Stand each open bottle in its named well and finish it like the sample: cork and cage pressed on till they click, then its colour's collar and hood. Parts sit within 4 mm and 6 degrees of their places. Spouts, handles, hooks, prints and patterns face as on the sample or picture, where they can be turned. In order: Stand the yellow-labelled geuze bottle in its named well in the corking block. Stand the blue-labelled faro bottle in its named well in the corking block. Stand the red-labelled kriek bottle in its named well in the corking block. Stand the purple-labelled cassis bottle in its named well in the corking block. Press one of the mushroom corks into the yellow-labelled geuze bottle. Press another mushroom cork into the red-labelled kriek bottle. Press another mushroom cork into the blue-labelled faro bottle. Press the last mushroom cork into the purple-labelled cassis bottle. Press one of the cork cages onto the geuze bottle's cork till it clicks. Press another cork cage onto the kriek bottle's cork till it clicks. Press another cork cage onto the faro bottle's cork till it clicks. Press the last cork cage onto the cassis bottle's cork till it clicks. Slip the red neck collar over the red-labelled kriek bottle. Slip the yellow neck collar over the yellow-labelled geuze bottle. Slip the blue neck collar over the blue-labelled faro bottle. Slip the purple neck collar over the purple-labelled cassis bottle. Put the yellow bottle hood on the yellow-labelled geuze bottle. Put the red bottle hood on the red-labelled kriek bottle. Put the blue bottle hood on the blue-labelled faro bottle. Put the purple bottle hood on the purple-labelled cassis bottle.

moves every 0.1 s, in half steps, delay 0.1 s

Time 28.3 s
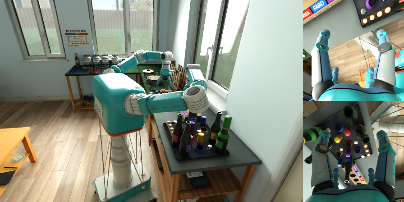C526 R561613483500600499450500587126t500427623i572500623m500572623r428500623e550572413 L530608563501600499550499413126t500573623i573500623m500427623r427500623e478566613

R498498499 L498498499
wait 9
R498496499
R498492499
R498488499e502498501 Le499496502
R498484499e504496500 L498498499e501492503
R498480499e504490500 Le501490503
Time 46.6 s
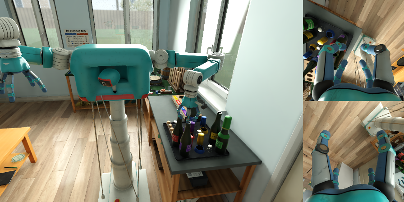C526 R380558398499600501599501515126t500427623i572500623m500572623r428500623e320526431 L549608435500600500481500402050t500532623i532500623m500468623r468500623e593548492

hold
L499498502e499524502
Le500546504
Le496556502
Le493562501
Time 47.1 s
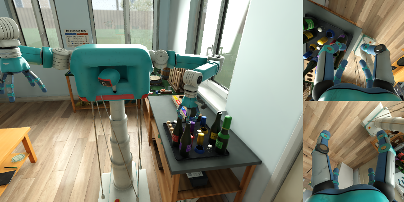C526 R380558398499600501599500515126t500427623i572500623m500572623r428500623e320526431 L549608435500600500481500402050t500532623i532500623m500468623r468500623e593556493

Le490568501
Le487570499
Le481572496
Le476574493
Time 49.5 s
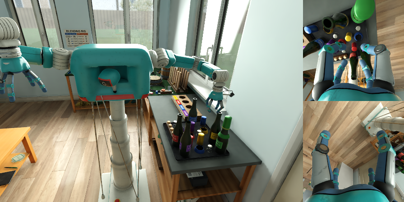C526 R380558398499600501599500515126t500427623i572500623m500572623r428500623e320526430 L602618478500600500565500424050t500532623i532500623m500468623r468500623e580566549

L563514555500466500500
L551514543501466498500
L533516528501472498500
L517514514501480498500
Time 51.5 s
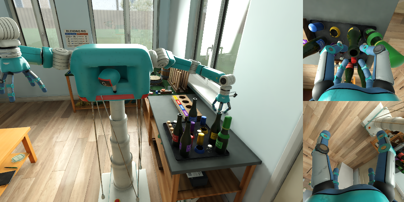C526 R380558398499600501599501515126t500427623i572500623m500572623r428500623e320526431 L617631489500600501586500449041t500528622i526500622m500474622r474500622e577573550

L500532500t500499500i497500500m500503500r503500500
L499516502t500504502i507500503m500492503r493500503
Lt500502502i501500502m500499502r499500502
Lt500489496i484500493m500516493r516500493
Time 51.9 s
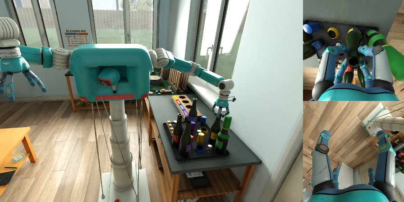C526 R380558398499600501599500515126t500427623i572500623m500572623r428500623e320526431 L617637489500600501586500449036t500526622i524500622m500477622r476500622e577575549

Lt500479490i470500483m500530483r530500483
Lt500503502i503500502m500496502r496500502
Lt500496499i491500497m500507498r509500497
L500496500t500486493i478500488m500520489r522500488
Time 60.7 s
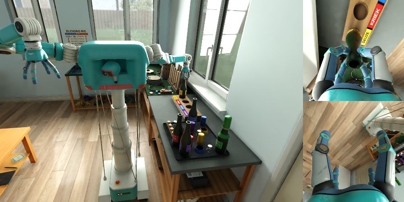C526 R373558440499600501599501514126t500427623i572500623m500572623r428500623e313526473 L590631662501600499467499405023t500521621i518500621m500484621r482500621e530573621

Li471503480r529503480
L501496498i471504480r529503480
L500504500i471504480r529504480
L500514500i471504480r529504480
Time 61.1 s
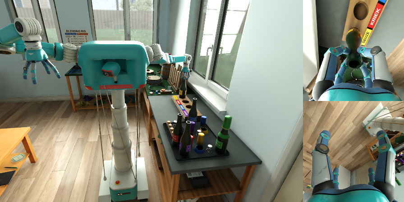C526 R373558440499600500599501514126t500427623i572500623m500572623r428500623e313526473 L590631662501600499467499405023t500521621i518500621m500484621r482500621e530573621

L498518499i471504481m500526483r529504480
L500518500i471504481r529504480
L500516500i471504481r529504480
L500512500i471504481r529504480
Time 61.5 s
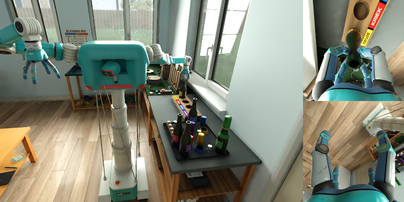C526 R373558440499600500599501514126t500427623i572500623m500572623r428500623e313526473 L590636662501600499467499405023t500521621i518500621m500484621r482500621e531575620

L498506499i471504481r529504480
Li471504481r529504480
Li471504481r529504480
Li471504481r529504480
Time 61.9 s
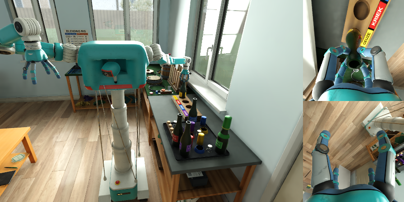C526 R373558440499600501599500514126t500427623i572500623m500572623r428500623e313526473 L590636662501600499467499406023t500521621i518500621m500484621r482500621e531575620

L500496500i471504481r529504480
Li471504481r529504480
Lt500479488i471504481r529504480
L500498500i471504481m500525483r529504480
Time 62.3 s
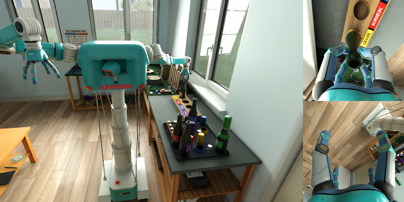C526 R373558440499600501599501514126t500427623i572500623m500572623r428500623e313526473 L590636662501600499467499405023t500521621i518500621m500484621r482500621e531575620

L500500500t500482490i475502484m500522486r526502484
L500502500t500492497i488502495m500510496r512502495
L500506500t500501500i501500500m500499500r499500500
Lt500502500i502500500m500498500r498500500
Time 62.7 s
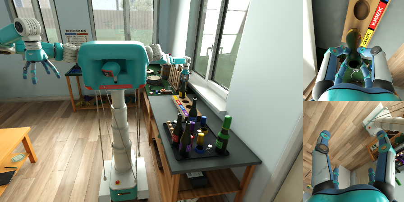C526 R373558440499600501599500514126t500427623i572500623m500572623r428500623e313526473 L590636662501600499467499405025t500521621i519500621m500483621r481500621e531575620

Lt500502500i502500500m500498500r498500500
hold
Lt500502500i502500500m500498500r499500500
Lt500506501i506500501m500492501r493500501
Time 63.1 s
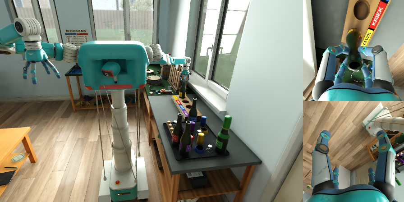C526 R373558440499600501599501514126t500427623i572500623m500572623r428500623e313526473 L590637662501600499467499405030t500524622i521500621m500481621r479500622e532575620

L500496500t500508501i507500501m500491501r491500501
L500490500t500508501i506500501m500492501r493500501
L500484500t500503501i506500501m500493501r495500501
L500470500i505500501m500495501r496500501
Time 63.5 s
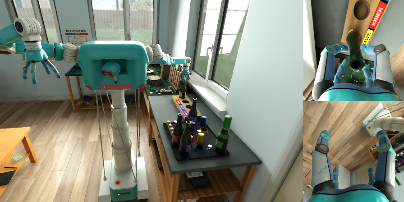C526 R373558440499600501599501514126t500427623i572500623m500572623r428500623e313526473 L590636662501600499467499405046t500532623i527500622m500473622r471500623e531575621

L500456500m500496501
L500442500
L501430498
L501434482500494500500i501500500e483486509
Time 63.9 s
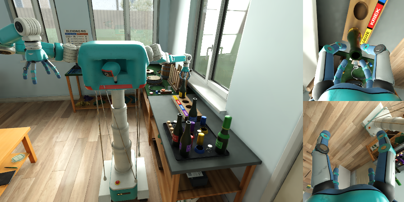C526 R373558440499600501599501514126t500427623i572500623m500572623r428500623e313526473 L590626662501600499467499405050t500532623i531500623m500468623r468500623e529569623

L501448457500486500500
L503468430500476500500
L503480410500470500500
L501492397500466500500e475542491
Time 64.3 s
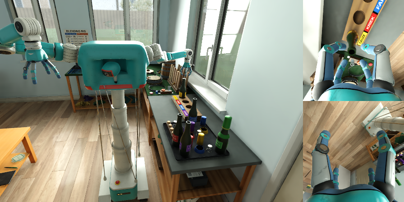C526 R373558440499600500599501514126t500427623i572500623m500572623r428500623e313526473 L591616651501600500480500402050t500532623i532500623m500468623r468500623e522572624

L499500393500466500500e484548484
L499504393498466499500e492546482
L499506396498466499500e498544480
L498508395499464502500e504546477
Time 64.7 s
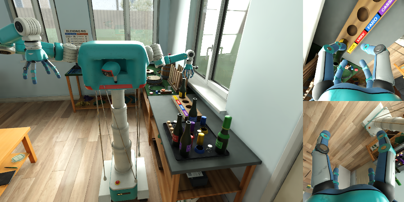C526 R373558440499600500599501514126t500427623i572500623m500572623r428500623e313526473 L590616627501600499505499400050t500532623i532500623m500468623r468500623e519582620

L498506398499464502500e510536478
L499506396500466500500e511520485
L499506396500466500500e513504494
L499504396500464500500e522500494
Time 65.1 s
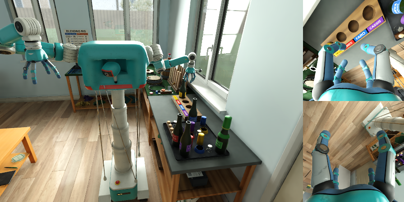C526 R373558440499600500599501514126t500427623i572500623m500572623r428500623e313526473 L590618604501600500531500405050t500532623i532500623m500468623r468500623e522587617

L501502397500464500500e532502493
L503502398500466500500e539496492
L504502396500466500500e547494490
L502502395498464499500e554486490
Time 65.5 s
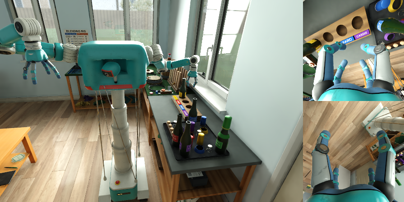C526 R373558440499600501599501514126t500427623i572500623m500572623r428500623e313526473 L590619581501600501555500416050t500532623i532500623m500468623r468500623e530586615

L500502394498464499500e560486484
L499502396500466500500e566484478
L498506398500466500500e568488470
L498508407500464500500e563492467
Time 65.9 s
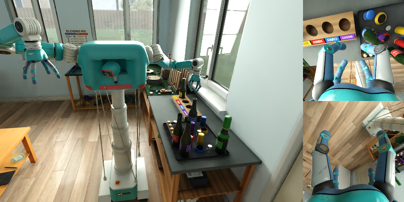C526 R373558440499600500599500514126t500427623i572500623m500572623r428500623e313526473 L590620558501600501574500433050t500532623i532500623m500468623r468500623e545583610

L497508420500464500500e554494466
L498510443498470499500e537496475
L498512471498478499500e519496488
L500508488499488502500e507498495
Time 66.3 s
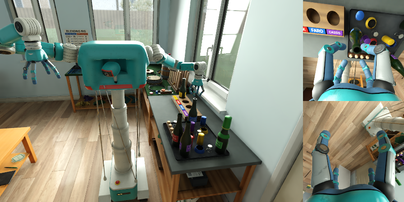C526 R373559440499600501599501514126t500427623i572500623m500572623r428500623e313526473 L589623543500600501588500452050t500532623i532500623m500468623r468500623e553582605

hold
hold
hold
hold
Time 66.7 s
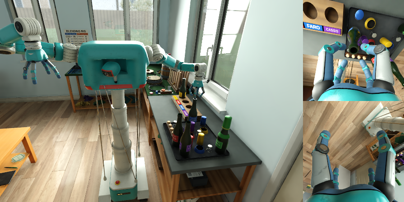C526 R373558440499600501599501514126t500427623i572500623m500572623r428500623e313526473 L589624542500600500589501455050t500532623i532500623m500468623r468500623e554582604

hold
L499498502
L501498503
L501498503
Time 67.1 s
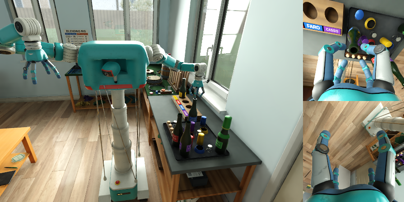C526 R373558440499600501599501514126t500427623i572500623m500572623r428500623e313526473 L589624542500600500589501455050t500532623i532500623m500468623r468500623e554582604

hold
hold
L497514498t500497500i498500500m500503500r503500500
L493532496t500497499i496500499m500505499r505500499
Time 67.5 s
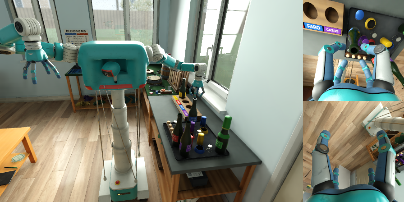C526 R373558440499600501599501514126t500427623i572500623m500572623r428500623e313526473 L589624542500600500589500455050t500532623i532500623m500468623r468500623e553582604

L495544497t500488496i483500494m500517494r517500494
L498548499t500497499i496500499m500504499r504500499
L500544500t500490497i487500496m500513495r513500495
L500532500t500504502i506500503m500494503r494500503
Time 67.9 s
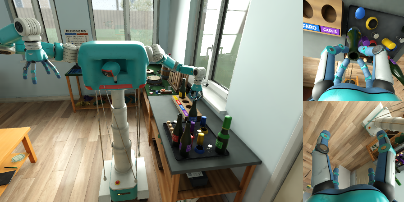C526 R373558440499600501599501514126t500427623i572500623m500572623r428500623e313526473 L588634541499600500589501455033t500524621i523500621m500478621r478500621e551586604

L499516502i506500503
Lt500506503i508500504m500491504r491500504
Lt500503501i503500501m500496501r496500501
Lt500497500i496500500m500504500r504500500
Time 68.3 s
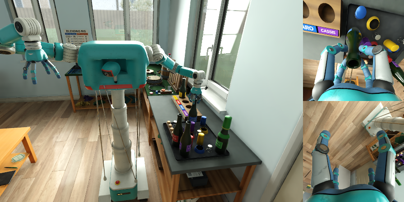C526 R373558440499600501599501514126t500427623i572500623m500572623r428500623e313526473 L588638541500600500589501455042t500528623i528500624m500473623r473500624e550587604

Lt500487500i487500500m500513500r513500500
Lt500493498i490500497m500509497r510500497
Lt500498500i497500500m500503500r503500500
Lt500496499i494500498m500505498r505500498
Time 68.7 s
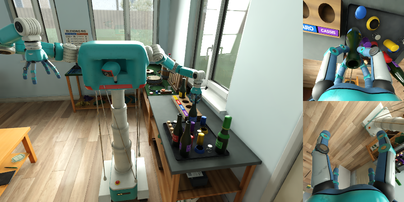C526 R373558440499600501599501514126t500427623i572500623m500572623r428500623e313526473 L588638542500600500589501455028t500521623i521500623m500480623r480500623e550587604

Lt500486494i481500491m500519491r519500491
Lt500477488i469500481m500531481r531500481
Lt500475484i465500475m500535475r535500475
Lm500534476r534500476
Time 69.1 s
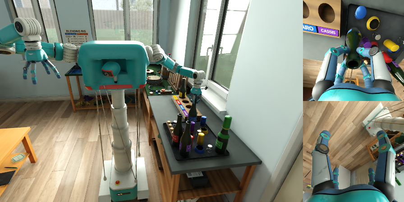C526 R373558440499600501599501514126t500427623i572500623m500572623r428500623e313526473 L588638542500600500589500455024t500519623i519500623m500482623r482500623e550587604

hold
Lt500476485
hold
hold
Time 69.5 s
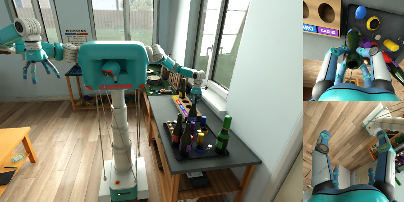C526 R373558440499600501599501514126t500427623i572500623m500572623r428500623e313526473 L588638542500600500589501455023t500518622i519500623m500482622r482500622e550587604

hold
hold
hold
L500494500
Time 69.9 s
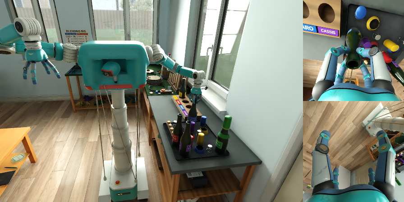C526 R373558440499600501599501514126t500427623i572500623m500572623r428500623e313526473 L588638542500600500589501455023t500518622i519500623m500482622r482500622e550587604

hold
hold
L500486500
L500474500
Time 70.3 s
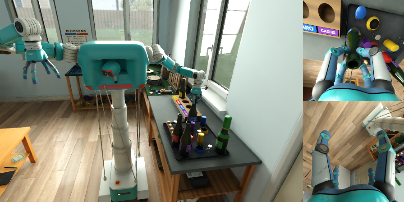C526 R373558440499600501599501514126t500427623i572500623m500572623r428500623e313526473 L588637541499600500589501455023t500518622i519500623m500482622r482500622e551586604

L500464500
L499456502
L500456504500506500500
L502462508500516500500
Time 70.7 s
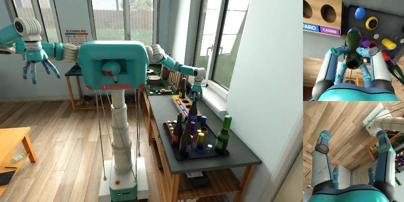C526 R373558440499600501599501514126t500427623i572500623m500572623r428500623e313526473 L588630542500600500589500455023t500518622i519500623m500482622r482500622e552583605

L502466520500526500500
L503470534500532500500
L507472548500536500500
L507476557500536500500
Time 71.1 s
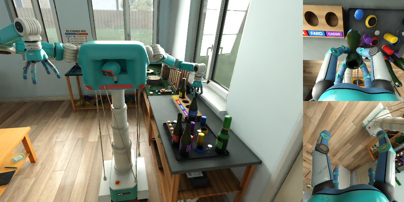C526 R373558440499600501599501514126t500427623i572500623m500572623r428500623e313526473 L589624547500600500578500437023t500518622i519500623m500482622r482500622e551576610

L506480566500536500500e463476536
L505484572500536500500e454492532
L504488574499536502500e453500526
L506492575499538502500e454508520
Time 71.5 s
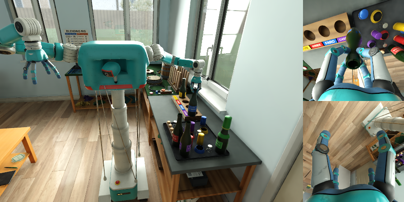C526 R373558440499600501599501514126t500427623i572500623m500572623r428500623e313526473 L591621562500600500558500418023t500518622i519500623m500482622r482500623e541574617

L507492573500538500500e456510516
L508492574500536500500e461510512
L508490574500536500500e466506511
L509490572500538500500e472494512
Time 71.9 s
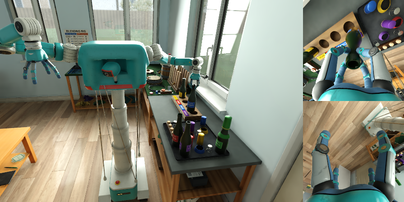C526 R373558440499600501599501514126t500427623i572500623m500572623r428500623e313526473 L593620578500600500533500406023t500518622i519500623m500482622r482500622e532576620

L509490572500538500500e477498508
L510490570500536500500e480498507
L508492567500536500500e484496507
L508492562502538501500e486502504
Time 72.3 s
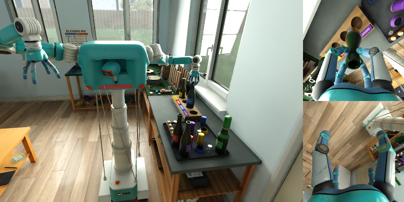C526 R373558440499600501599501514126t500427623i572500623m500572623r428500623e313526473 L595619594500600500506500400023t500518622i519500623m500482622r482500622e528575622

L504494553502538501500e489500503
L502496545500538500500e488494505
L500498537500536500500e492500502
L500502528500534500500e495510497
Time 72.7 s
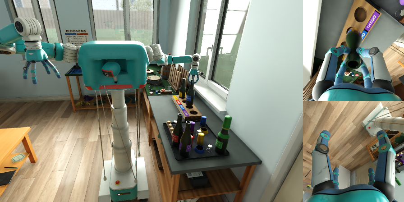C526 R373558440499600501599501514126t500427623i572500623m500572623r428500623e313526473 L596619605500600500478500403023t500518622i519500623m500482622r482500623e526575622

L500506516500530500500e495510497
L499506506500522500500
L499502502
L500496500500502500500
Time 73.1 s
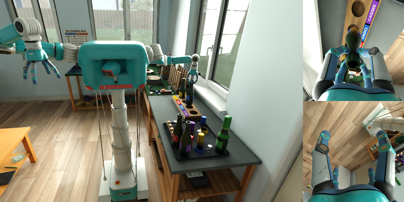C526 R373558440499600501599501514126t500427623i572500623m500572623r428500623e313526473 L596621608500600500459500409023t500518622i519500623m500482622r482500622e525576622

hold
hold
L508502491
L513512482500502500500
